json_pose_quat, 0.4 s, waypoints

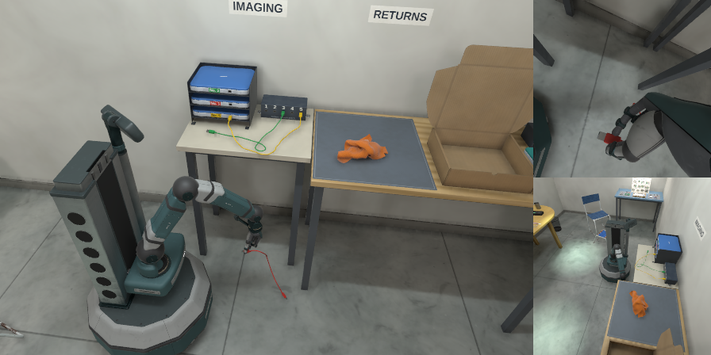R 447 183 335, -30 -50 -81, 43 69 -59, 6, tips 15 21 125, 21 44 118, 5 40 64. Base. Camera 628 -952 1740, -7 77 -64, 99 11 2
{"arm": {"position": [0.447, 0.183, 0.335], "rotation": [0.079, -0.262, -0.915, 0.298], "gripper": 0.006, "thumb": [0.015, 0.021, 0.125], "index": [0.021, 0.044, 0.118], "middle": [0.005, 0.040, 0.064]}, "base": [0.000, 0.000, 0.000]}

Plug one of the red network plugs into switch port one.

{"arm": {"position": [0.441, 0.172, 0.433], "rotation": [0.122, -0.497, -0.831, 0.217], "gripper": 0.000, "thumb": [0.019, 0.042, 0.121], "index": [0.018, 0.031, 0.110], "middle": [0.006, 0.041, 0.064]}}
